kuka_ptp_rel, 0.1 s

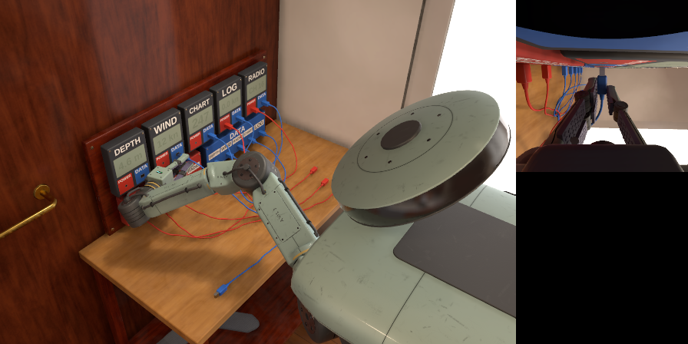R joints 31 107 -124 79 37 -110 29, 882 -225 970, 24 -97 0, 2 0 100, 14. Torso joints 620. Base. Camera -33 556 1832, 50 -62 -61, -78 -63 0

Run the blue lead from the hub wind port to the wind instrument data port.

PTP_REL {A1 -0.27, A2 -0.18, A3 -0.03, A4 -0.68, A5 -0.10, A6 0.27, A7 -0.28}
GRIP(0.1)
